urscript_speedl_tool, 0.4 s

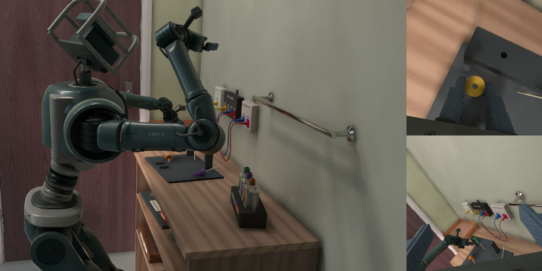R -11 82 1560, 37 7 92, 87 31 -38, 110. L -70 598 2266, 42 86 29, 57 0 -82, 23. Base. Camera 689, 1 24 97, 100 -5 0

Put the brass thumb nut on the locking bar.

speedl(in_tool([0.000, 0.000, 0.000, 0.00, 0.00, 0.00]), a=5) # right
rq_move(0) # right
speedl(in_tool([0.083, 0.068, -0.177, -0.15, 0.00, 0.26]), a=5) # left
rq_move(220) # left
set_base([0.000, 0.000, 0.000])
